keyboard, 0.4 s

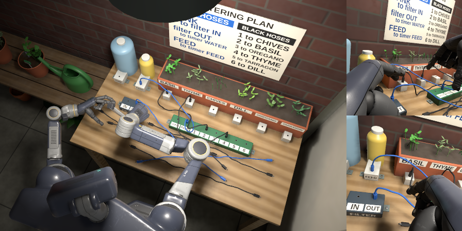R -202 1333 633, -28 93 24, 65 0 76, 71, tips 15 -12 123, 15 104 124, 6 44 75, -10 40 66, -21 39 59. L -336 1356 650, 82 52 -24, -49 42 -76, 96, tips 15 12 123, 24 -105 124, 7 -106 125, -10 -40 66, -22 -39 60. Base. Camera 2372, -1 91 42, 100 2 0

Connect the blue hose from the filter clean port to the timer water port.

R> w1 L> w1 B -37 46 -12.2
